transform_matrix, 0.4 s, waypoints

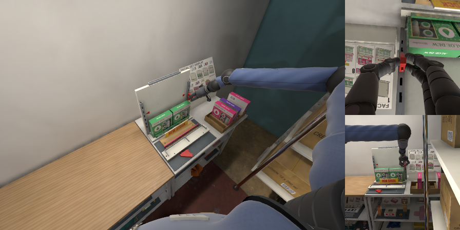R 917 -357 1094, 57 31 -76, -45 89 2, 8, tips 0 -16 176, 15 15 178, -15 15 178. Base. Camera 136 -26 1749, 68 -14 -72, -20 -98 0
matrix: -0.686 -0.455 0.568 0.917 -0.336 0.890 0.307 -0.357 -0.645 0.020 -0.764 1.094; gripper: 0.008; thumb: 0.000 -0.016 0.176; index: 0.015 0.015 0.178; middle: -0.015 0.015 0.178
base: 0.000 0.000 0.000

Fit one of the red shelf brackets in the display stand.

matrix: -0.688 -0.454 0.566 0.919 -0.336 0.891 0.307 -0.355 -0.644 0.021 -0.765 1.088; gripper: 0.000; thumb: 0.000 0.007 0.165; index: 0.015 -0.003 0.170; middle: -0.015 -0.005 0.170
base: 0.000 0.000 -0.001
